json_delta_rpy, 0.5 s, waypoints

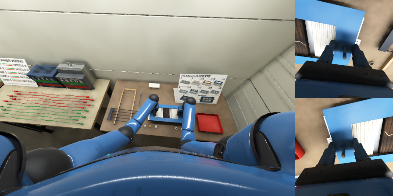R 431 -337 58, 0 1 -100, 16 99 1, 49. L 474 -79 59, 0 0 -100, 16 99 0, 49. Base. Camera 99 -5 896, 53 -4 -85, -7 -100 0

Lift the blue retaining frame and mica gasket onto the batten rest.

{"right": {"position": {"x": 0.2, "y": -0.7, "z": 51.8}, "rotation": {"roll": -0.3, "pitch": -0.1, "yaw": -0.1}, "grip": 0.40}, "left": {"position": {"x": 0.6, "y": 2.2, "z": 51.7}, "rotation": {"roll": 0.2, "pitch": 0.0, "yaw": 0.0}, "grip": 0.40}, "base": {"forward": -0.2, "left": 0.1, "turn_left": 0.0}}
